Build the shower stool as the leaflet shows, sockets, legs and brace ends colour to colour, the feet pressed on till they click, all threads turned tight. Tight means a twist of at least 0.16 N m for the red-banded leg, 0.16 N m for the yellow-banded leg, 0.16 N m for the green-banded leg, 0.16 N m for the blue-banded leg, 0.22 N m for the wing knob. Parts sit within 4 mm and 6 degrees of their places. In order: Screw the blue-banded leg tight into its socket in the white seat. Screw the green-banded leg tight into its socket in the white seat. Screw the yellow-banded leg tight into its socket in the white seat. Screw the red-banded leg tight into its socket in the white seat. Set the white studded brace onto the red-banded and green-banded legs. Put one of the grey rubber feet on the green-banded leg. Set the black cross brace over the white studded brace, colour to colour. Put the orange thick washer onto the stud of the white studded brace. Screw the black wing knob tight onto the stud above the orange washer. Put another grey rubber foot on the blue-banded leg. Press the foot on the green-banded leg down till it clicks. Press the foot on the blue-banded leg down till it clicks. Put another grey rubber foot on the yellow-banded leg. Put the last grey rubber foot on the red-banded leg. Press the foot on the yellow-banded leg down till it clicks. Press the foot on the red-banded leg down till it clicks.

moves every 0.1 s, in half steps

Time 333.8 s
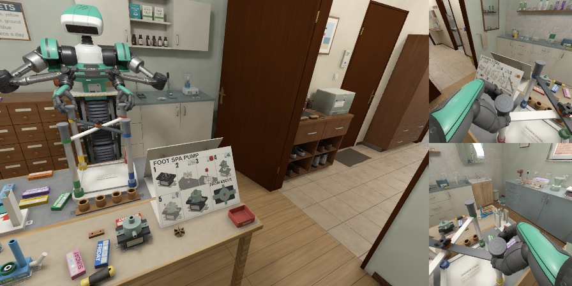C527 R324604511553581475457500410031t517523625i525569625m506569625r490543556l478541551e227581538 L382604538495581441400501509031t517479625i524432625m506433625r490457556l478458551e408583636

Rt499490500i500510500m500510500r500500503 Lt499510500i500489500m500488501r500501502l501502504
Rt499490500i499511500m500510500r500499504l500499504 Li500488500m500488501r500502506l500501503
Ri499507500m500507500l501499504 Lt499505500m500492500r500501504l501502505
Rr500497504l501499506 Lr500501507l500500503
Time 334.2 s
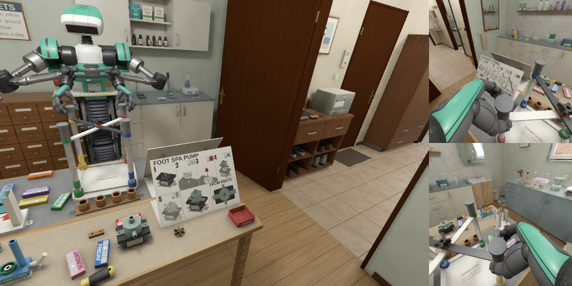C527 R324604511553581475457500410053t515513625i524581625m506580625r490542560l478540554e227581538 L382604538496581441400501509054t516488625i524420626m506420626r490459561l478460555e407583636

Rr500498504 Ll500500503
R500494500r500498503l501500504 L500494500r500501503l500500502
R498472501r500500502 L501472502t500499500r500500501
R498448501r500500502l500500501 L499446503
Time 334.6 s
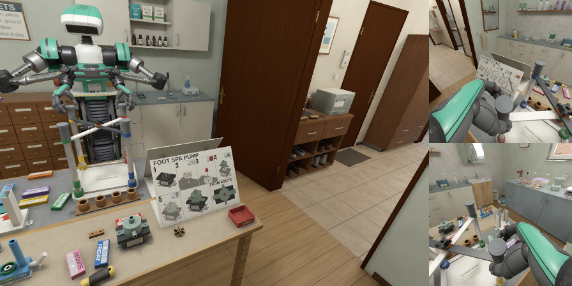C527 R324602511553581475457500410054t515512625i524581625m506581625r490539564l479539559e227581537 L383601538495580441400501509055t515488625i524419626m506419625r490460565l478460558e408582636

R506438501 L492436496l501500501
R516442502r500501501 L487440487501500502500
R513464501 L491464490e497486473
Re508490494 L497486495l500501501e501488487
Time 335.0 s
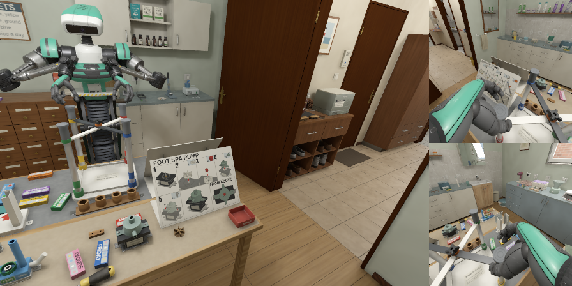C527 R326591511553581475457500410054t515512625i524581625m506581625r490540566l479539560e232578535 L381590536495581441400500509054t515488625i524419626m506419625r490460566l479460559e407579630

R500498500
R500498500
Rt500503500i500497500m500497500 Lt500497500i499503500m500503500
R501504502t500509500i500492500m500492500 Lt500492500i499509500m500508500
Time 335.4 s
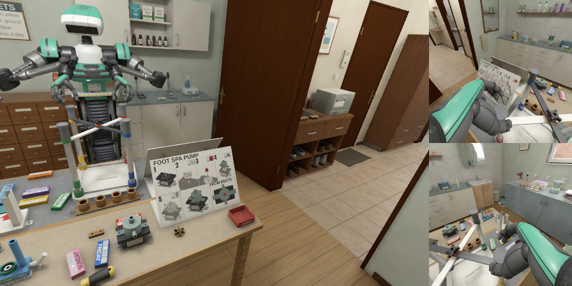C527 R326590511553581475457500410053t515512625i524581625m506581625r490540566l479539560e232578534 L381590536495581441400501509053t515487625i524419626m506419625r490460566l478461560e407579630

Rt500512500i500488500m500488500 L500502500t500488500i500512500m500512500
Rt500511500i500488500m500488500 L500504500503500501500t500489500i500512500m500512500
R500500500t500511500i500487500m500488500 Lt500489500i500513500m500512500
Rt500511500i500487500m500488500 L500500500500500500500t500489500i500512500m500512500
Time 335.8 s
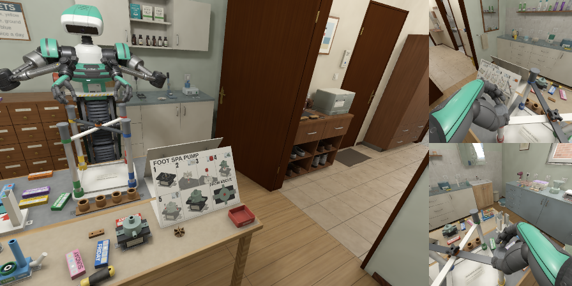C527 R326591511553581475457500410025t515526625i524566626m506566625r490540566l479539560e232578535 L381591536495581442400500509025t516474625i524435626m506434625r490460566l478461560e407579630

R500500500t500511500i500494500m500495500 Lt499489500i500506500m500505500
Rt500504500i500496500m500495500 Lt499495500i500504500m500505500
Rt500501499i500498499m500498499 Lt500497499i500503499m500502499
Rt500506497i499495498m500495498r500500499l500500499 Lt501490496i499507498m500507498r500500498l500499498
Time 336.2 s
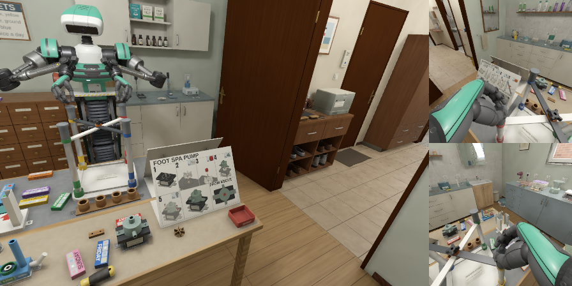C527 R326591511553581475457500410008t515535624i524558626m506558625r490540566l479539560e232578535 L381591536495581442400500509007t515464625i524443626m506442625r490460566l478461560e407579630

Rt500502500i500499500m500499500r499500500l501500500 Lt500499500i500501500m500501500r500500501l501500500
Rt500505499i500498500m500498500 Lr500500501
R500502500t501512496i499494498m500495498r500500498l500500498 L498500501l500500501
R502514499t500499500i500501500m500501500r500500501l500500501 L499512498i500499500
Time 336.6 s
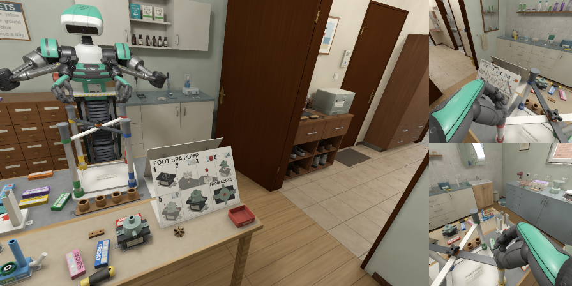C527 R326591511553581475457500410000t516542622i523553624m506554624r490540565l479539559e232578535 L381591536495581442400500509005t515463624i524444626m506443625r490460566l479461560e407579630

R501526497t499495502m500503501r500500501l500500501 L501526497
R502530496 L502532496
R502530496 L502532496
R503536498m500503503 L501538497
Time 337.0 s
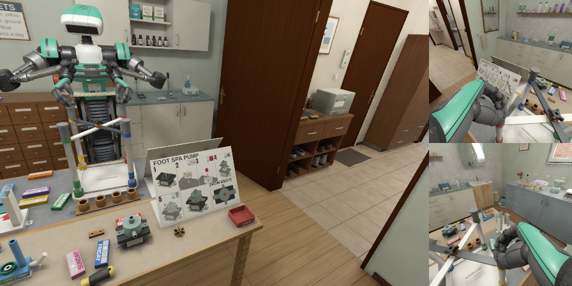C527 R326594510554580473456499410003t515537624i524556625m506554622r490540566l479539560e231579535 L381594536495580440400501509004t515463625i524444625m506446622r490460566l478461560e407580631

R503542498m500505504 L501542494m500496504
R503542498m500506505 L499542496m500495505
R504538499m500507506 L498538497m500493506
R504518502m500508507 L496518498m500492507
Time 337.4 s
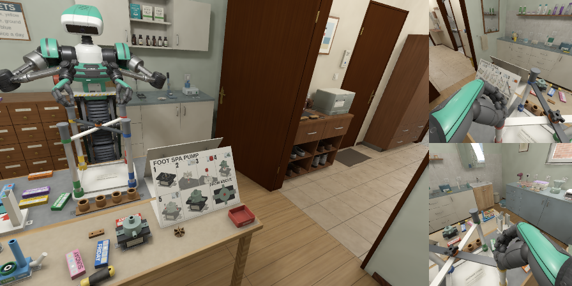C527 R326595510554579472456498410003t515537624i524556625m506553621r490540566l479539560e231580536 L382594536496579439400502509003t515463625i524443625m506448621r490460566l478461560e407581631

R501498504m499509508 L496498501m500491508
R501482504m499508507e506488494 L496482501m500491507
R501472502m499507505 L498474501m500492505
R500476500m500503501 L498476501m500497501
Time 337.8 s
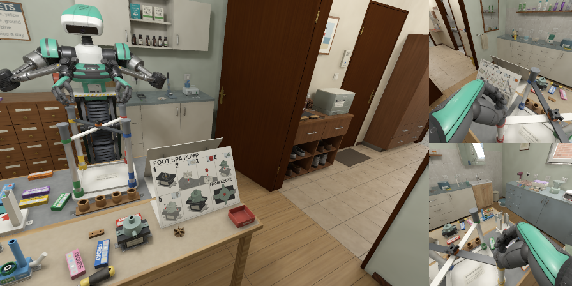C527 R326592511553581475457500410007t515537624i524556625m506562629r490540566l479539560e232578535 L381591536495581442400500509008t515463625i524443625m506438629r490460566l478461560e407580630

Rm501496497 Lm500504497
Lm500505497
Rm500496497 Lm500504498
Lm500502499
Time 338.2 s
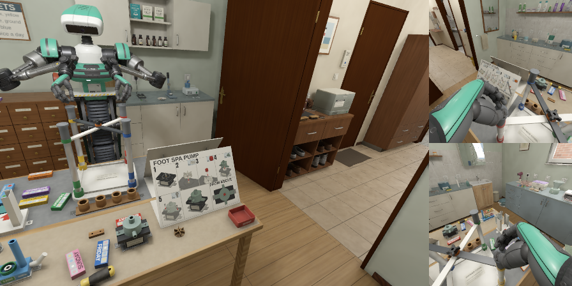C527 R326590511553581475457500410005t515537624i524556625m506558626r490540566l479539560e232578534 L380590537495581442400500509006t515464625i524443625m506442626r490460566l478461560e407579630

hold
hold
R500502500 L502500499
hold
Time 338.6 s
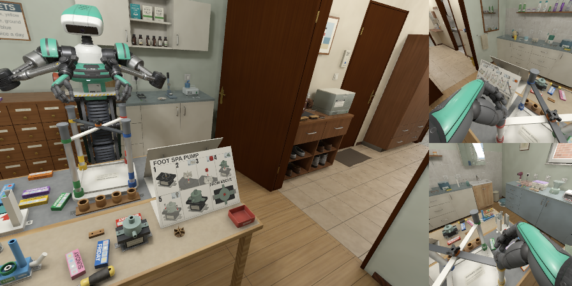C527 R326590511553581475457500410005t515537624i524556625m506557625r490540566l479539560e232578534 L381590536495581442400500509005t515464625i524443625m506443626r490460566l478461560e407579630

L500500500
hold
hold
R497470502t500494500i500506500m500506500 L501472504t500505500i500495500m500495500e503484493
R488444503t500488500i500512500m500512500 L503444512t500510500i500489500m500489500e507474493
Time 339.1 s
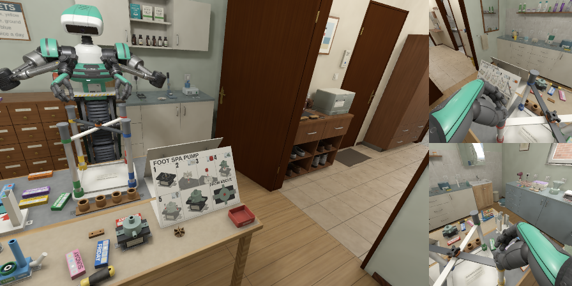C527 R326587511553581475457500410011t515534624i524560625m506560625r490540566l479539560e232577534 L381586537495581442400500509011t515466625i524441625m506440626r490460566l478461560e407579629

R465438509t500484500i500516500m500516500 L509438535t500515500i500485500m500485500e515472512
R439454517t500483500i500517500m500517500 L516454559t500517500i500483500m500483500
R424466523t500486500i500513500m500513500 L519466579t500515500i500486500m500486500
R424476523i500508500 L519476579
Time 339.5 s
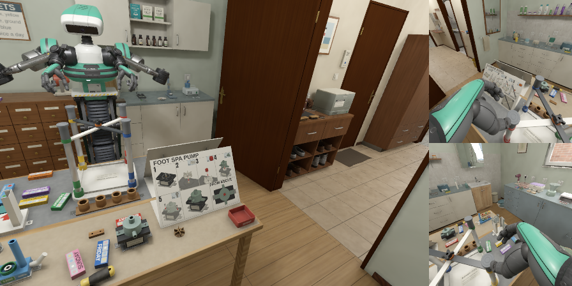C527 R314578514553581474457500410050t515514624i524579625m506580625r490540566l479539560e224572535 L384577549495581442400500509050t515485625i524421625m506421626r490460566l478461560e411574636

R450486515 L512486550
L505494518
hold
hold
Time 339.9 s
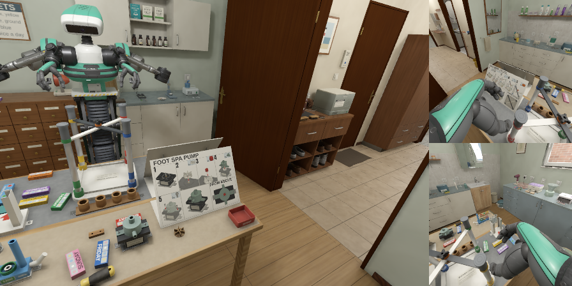C527 R309577516553581475457500410054t515512624i524581625m506581625r490540566l479539560e218571537 L385576553495581442400500509054t515488625i524419625m506419626r490460566l478461560e413573642

L501502497
hold
R498498504 L498498504
R498496504 L498498504
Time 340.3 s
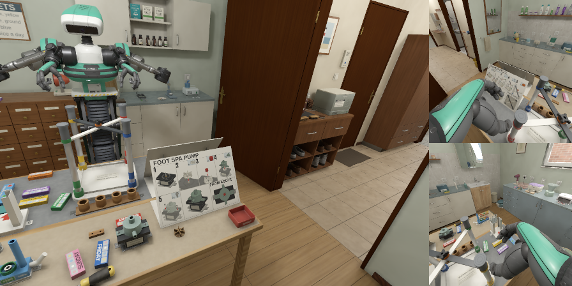C527 R309577516553581475457500410054t515512624i524581625m506581625r490540566l479539560e218571537 L385576554495581442400500509054t515488625i524419625m506419626r490460566l478461560e413573641

R498498501
hold
hold
hold
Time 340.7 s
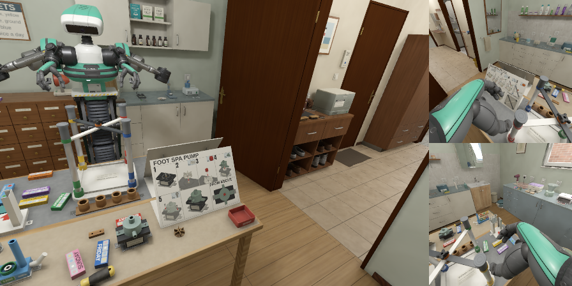C527 R309576516553581475457500410054t515512624i524581625m506581625r490540566l479539560e218571537 L385576554495581442400500509054t515488625i524419625m506419626r490460566l478461560e413573642

hold
hold
hold
hold
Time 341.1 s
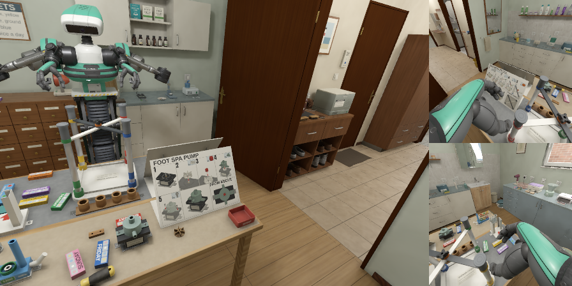C527 R309576516553581475457500410054t515512624i524581625m506581625r490540566l479539560e218571537 L385576554495581442400500509054t515488625i524419625m506419626r490460566l478461560e413573642

hold
hold
hold
hold
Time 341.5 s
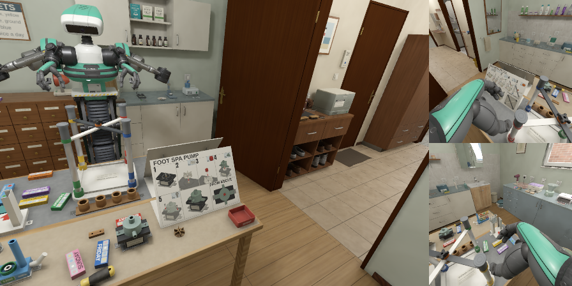C527 R309576516553581475457500410054t515512624i524581625m506581625r490540566l479539560e218571537 L385576554495581442400500509054t515488625i524419625m506419626r490460566l478461560e413573642

done
